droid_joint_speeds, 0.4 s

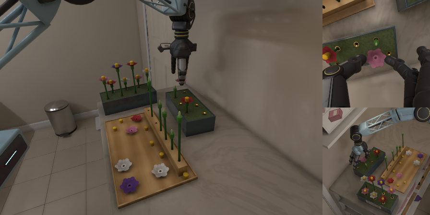R joints -18 52 34 63 -27 72 -30, 758 481 179, 0 1 -100, 19 98 1, 43, tips 0 -35 175, 30 100 174, 0 31 178, -30 100 174. Torso joints 440. Camera 543 -266 479, 13 85 -51, 98 -18 -5

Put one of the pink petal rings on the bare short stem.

[-0.01, -0.06, 0.00, 0.16, 0.01, -0.09, 0.07, 0.81, 0.000, 0.000, 0.000, 0.000, 0.000, 0.000, 0.000, 0.000, 0.000, 0.000, 0.000, 0.000, 0.000]
